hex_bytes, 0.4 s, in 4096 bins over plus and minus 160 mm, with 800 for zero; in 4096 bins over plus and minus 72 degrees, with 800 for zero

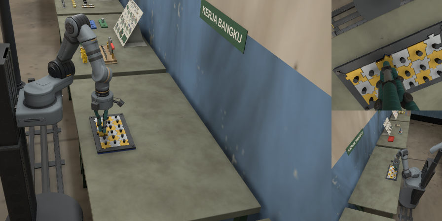R -242 1033 1503, -1 100 1, -59 -1 80, 12. Base. Camera 1074, 3 52 86, 100 -6 0

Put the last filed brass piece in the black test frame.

8008018AE800800800FFF800800800
